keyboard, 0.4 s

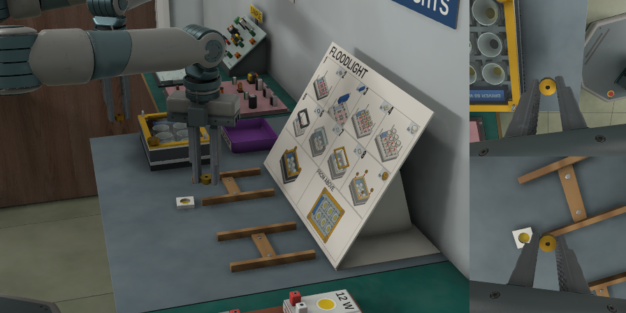R -67 597 1191, 0 100 0, 97 0 -25, 24. L -274 566 1453, 0 100 0, -92 0 -39, 24. Base. Camera 657, -1 42 91, 100 2 0

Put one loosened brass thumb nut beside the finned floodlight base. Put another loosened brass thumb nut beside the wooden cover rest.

R> d1 f25 s36 e22 x24 L> a3 f50 s5 e10 x24
